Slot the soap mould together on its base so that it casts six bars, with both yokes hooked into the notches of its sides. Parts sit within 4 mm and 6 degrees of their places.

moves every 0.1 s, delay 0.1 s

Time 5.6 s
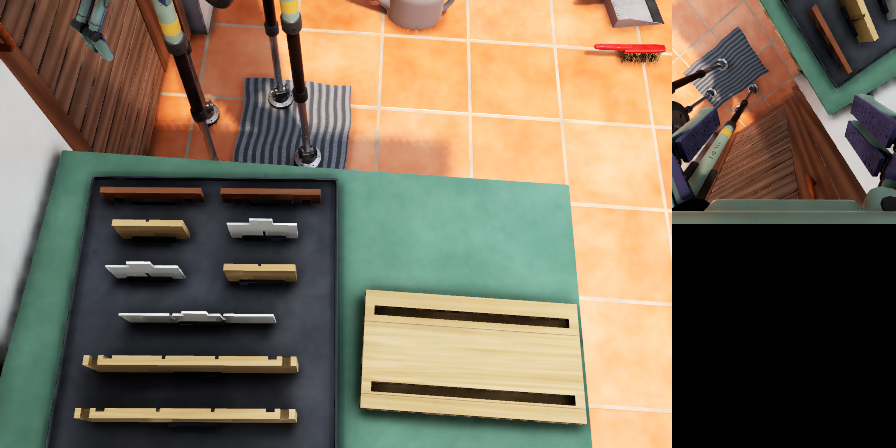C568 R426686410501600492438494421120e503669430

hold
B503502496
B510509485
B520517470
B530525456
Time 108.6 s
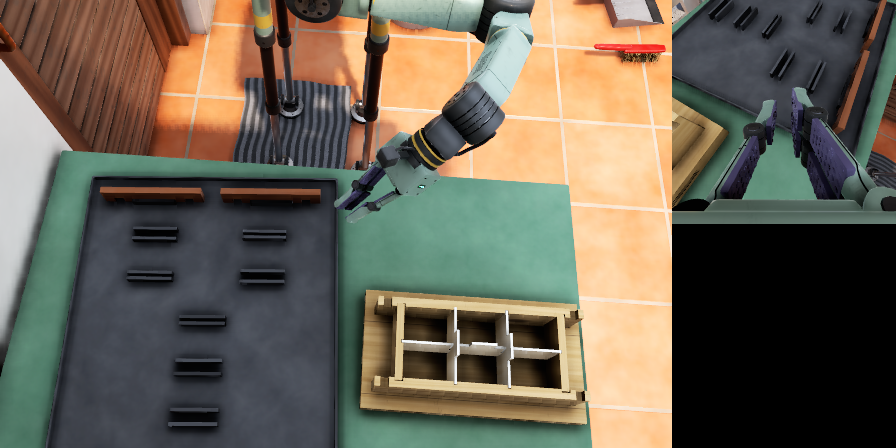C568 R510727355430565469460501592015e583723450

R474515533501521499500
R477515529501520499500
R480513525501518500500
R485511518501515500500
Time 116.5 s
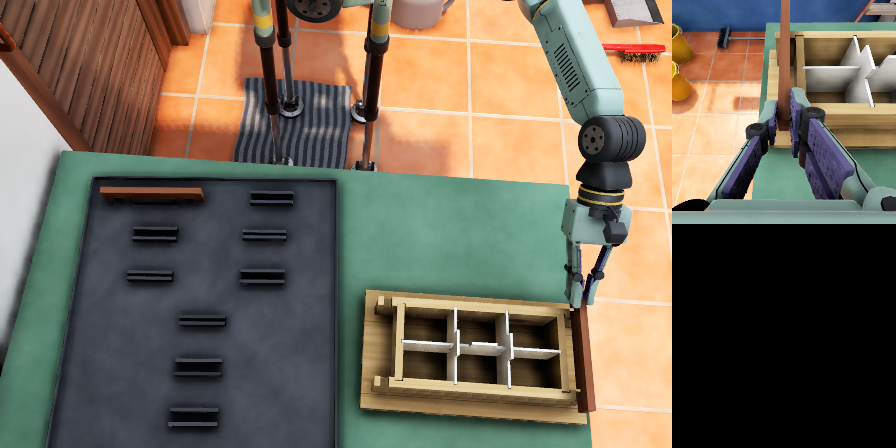C568 R601730318496565424400501506011e577692451

R500507500
hold
hold
hold
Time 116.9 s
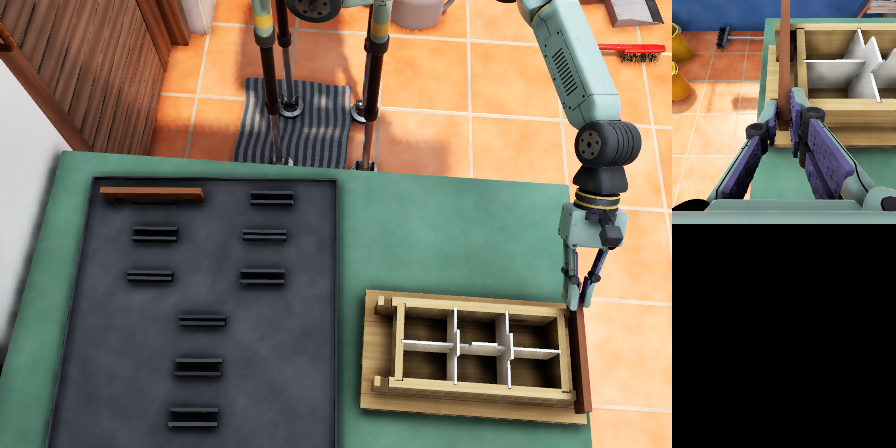C568 R601733318496565424400501506011e577693451

R500501500
R500503500
R500505500
R500506500
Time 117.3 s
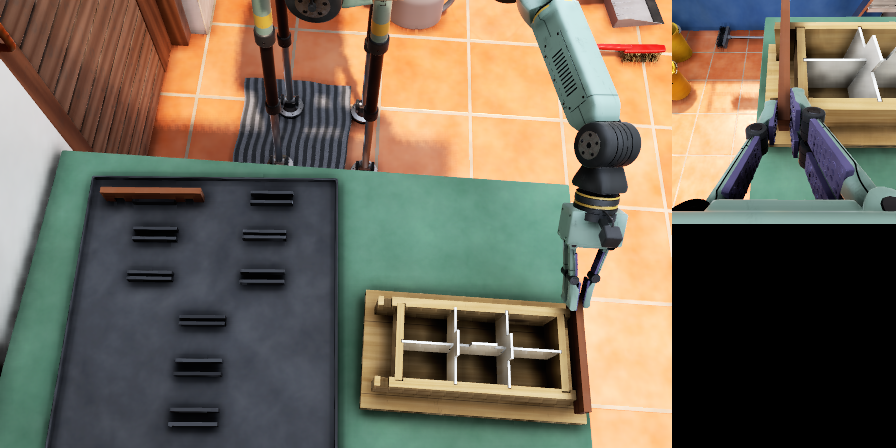C568 R601734318496565424400501506011e577694451

R500506500
R500505500
hold
hold
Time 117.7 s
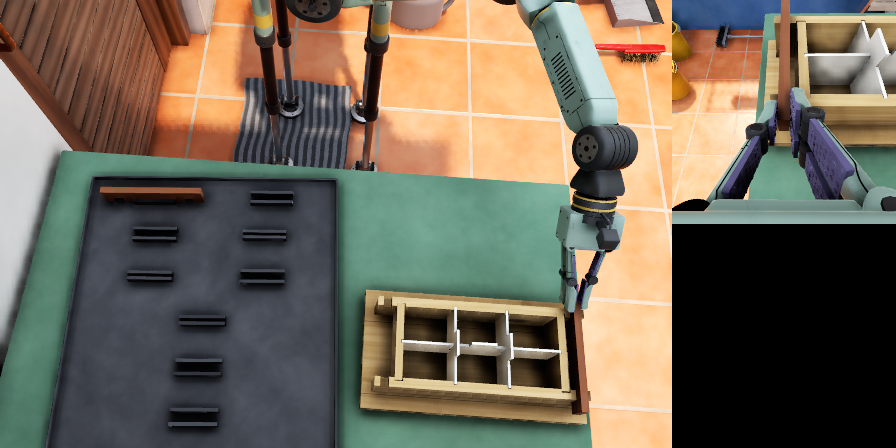C568 R601736318496565424400501506011e578694451

hold
R500501500500500500526
hold
hold
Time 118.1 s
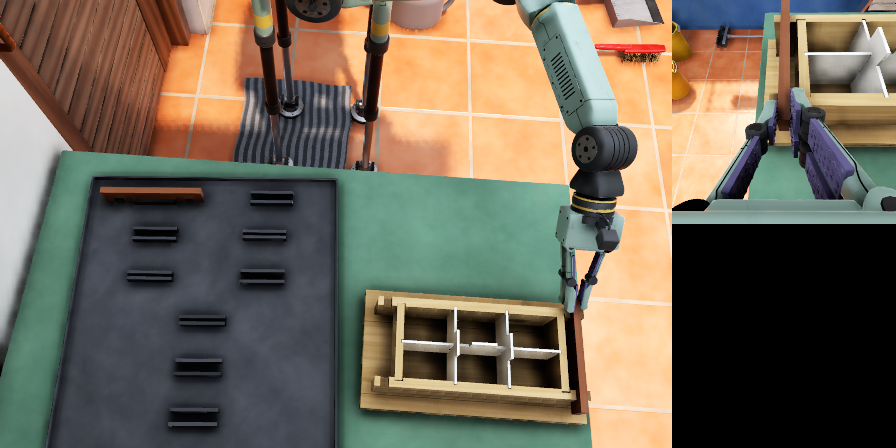C568 R601736318496565424400501506017e578694451

hold
hold
hold
hold
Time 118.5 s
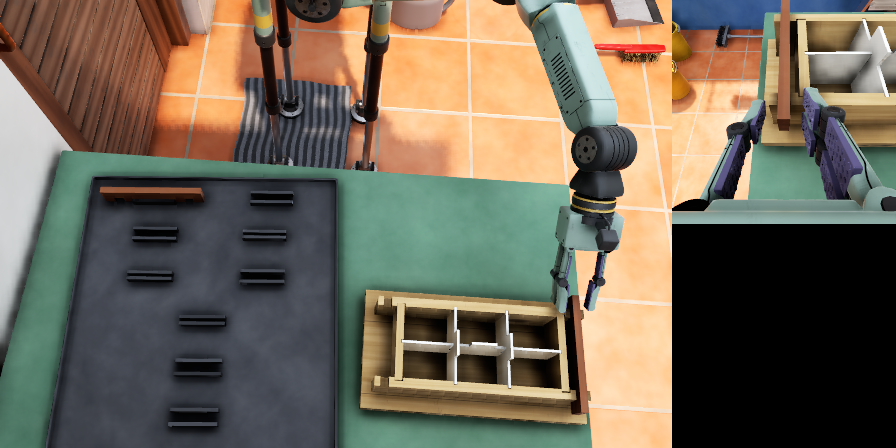C568 R601736318496565424400501506038e578694451

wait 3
R499484501
R498468501500501500500
R491454503500505500500
R482452505500509501500e496492501
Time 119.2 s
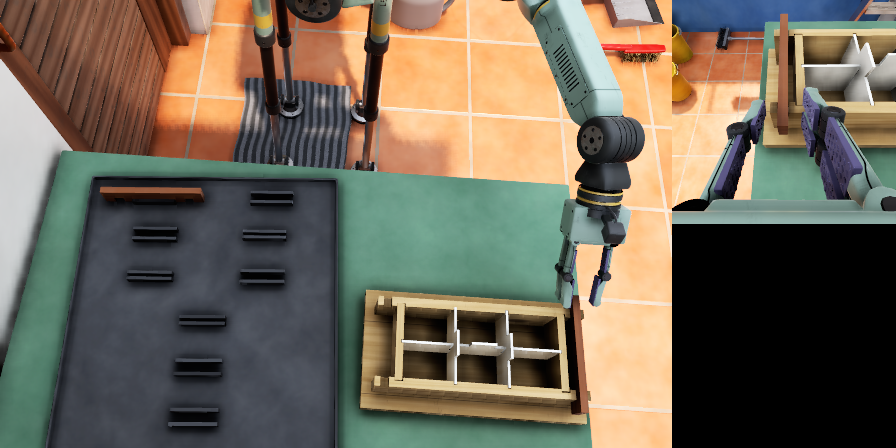C568 R601728319495565424400501507038e577692451

R470458509500511500500e499496506
R459466513500513500500e503502510
R451475515500514500500e503502514
R449484516500514501500
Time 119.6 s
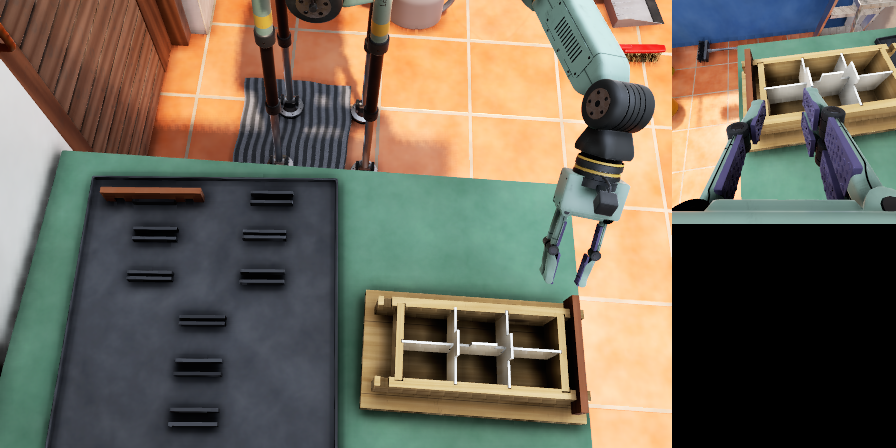C568 R584710324481565426403502526038e577690455

R446490517500515501500
R444494518500515501500
R445499518500514500500
R445502518500514501500
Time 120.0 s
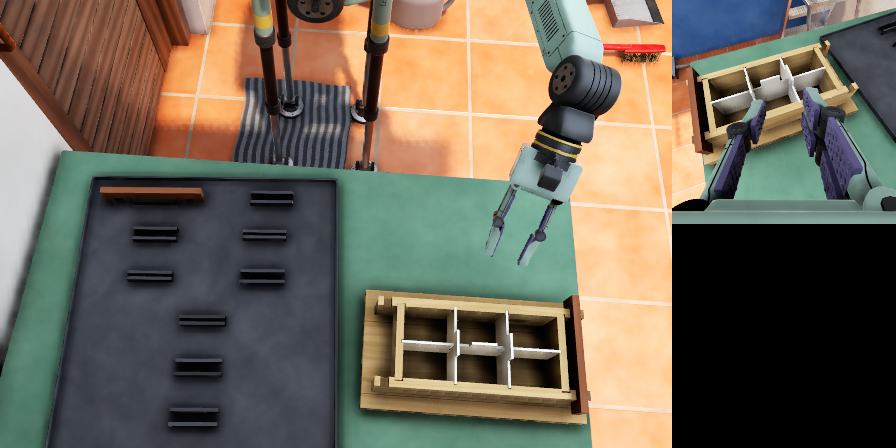C568 R562707331467565431410502544038e577690461

R445503518500514501500
R445504518500514501500e502503504
R445507518500514501500e501502502
R445508518500514501500e502505499
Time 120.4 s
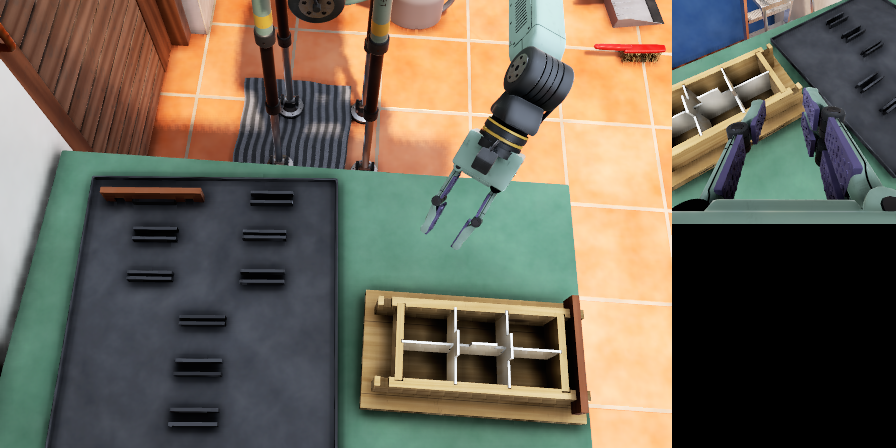C568 R542708338455564438419501559038e578691463

R445509518500514501500e502507496
R446509517500514501500
R445511518500514500500
R446512518500513500500
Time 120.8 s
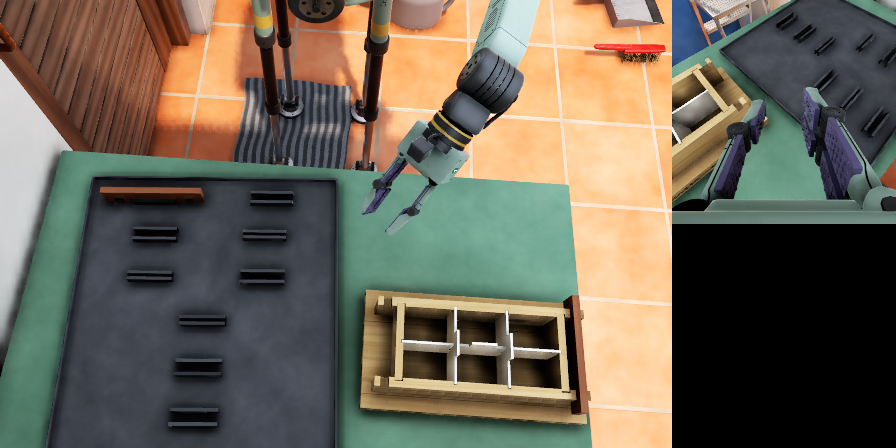C568 R516713346443564449434501575038e579693462

R447512518501513501500
R447512517501513501500
R446513518500514501500e498503481
R447514518500513500500
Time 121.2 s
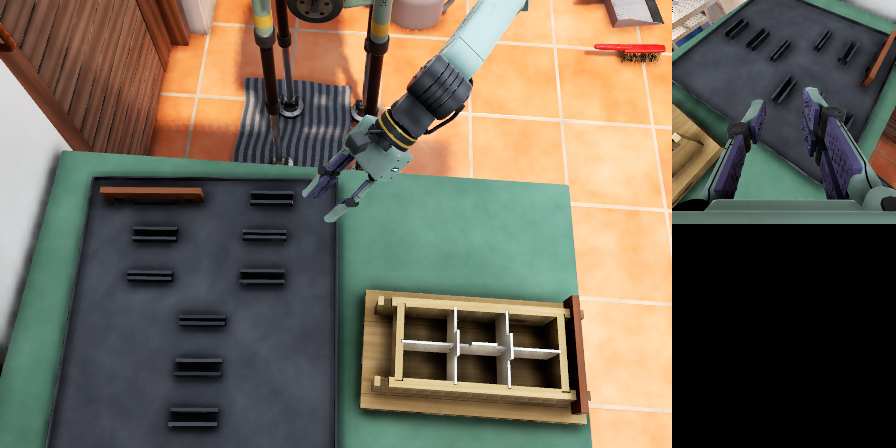C568 R497717352435564459447501585038e579695457

R446514518500513500500
R448515517500513501500
R447516518500514501500
R448516518500514500500
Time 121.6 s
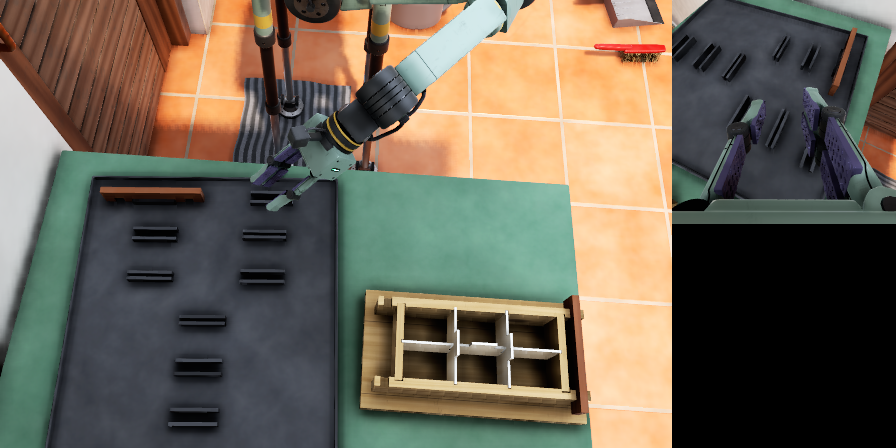C568 R472724361427564473466500594038e576696444

R448516518500514500500
R448518518500514501500
R452518516500514501500e484505463
R458516514500513500500
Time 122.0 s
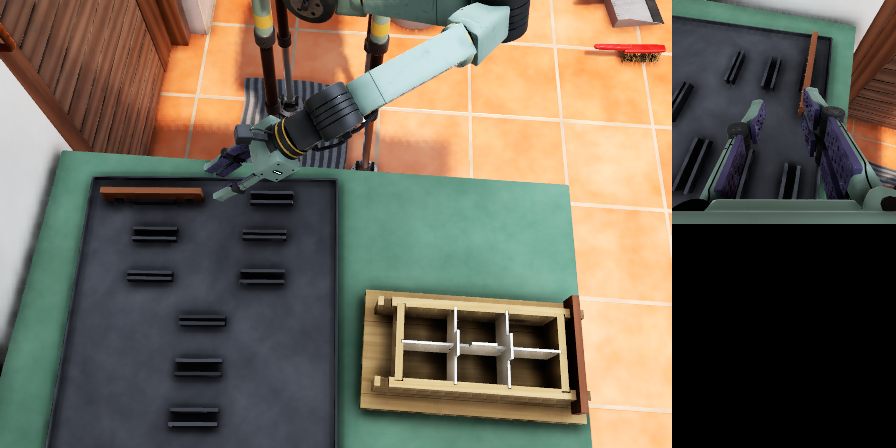C568 R453730367424563487483500599038e572697433

R467514511500512500500
R478511508500510501500
R490506504500506501500
hold
